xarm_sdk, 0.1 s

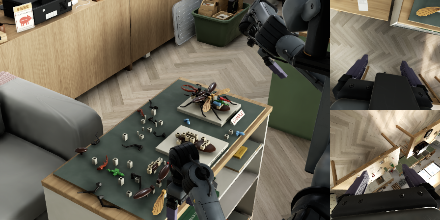R 399 -656 1347, -65 -32 -69, -1 -91 42, 94. L 462 -37 1093, 0 0 -100, 0 -100 0, 94. Base. Camera -46 868 2110, 45 -71 -54, -84 -55 2
right.set_servo_cartesian([399.2, -656.1, 1347.4, 148.5, 35.9, -20.2])
right.set_gripper_position(850)
left.set_servo_cartesian([461.7, -36.9, 1092.7, 180.0, 0.0, 0.0])
left.set_gripper_position(850)
base.move(0.0, 0.0, 0.0)

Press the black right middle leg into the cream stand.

right.set_servo_cartesian([394.6, -662.0, 1343.8, 156.0, 25.1, -23.8])
